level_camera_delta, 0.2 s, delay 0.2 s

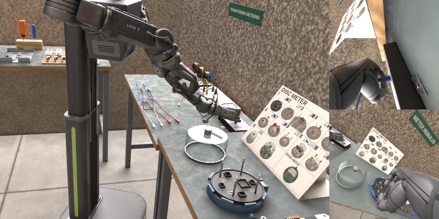R 99 379 994, 1 100 0, 100 -1 1, 12, tips 14 22 91, 14 57 92, 5 37 62, -8 34 55, -18 33 50. L 435 683 1474, 72 49 49, -63 18 75, 0, tips 10 -31 89, 15 -48 91, 6 -38 52, -8 -36 47, -18 -35 43. Base. Camera 731, 3 40 91, 100 -8 0

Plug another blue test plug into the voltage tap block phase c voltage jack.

R503501500500500500499t500499500i501500500m500500500r500500500l500500500 L501497501514500503500t509475480i507525478m500500500r500500500l500500500 B500500500
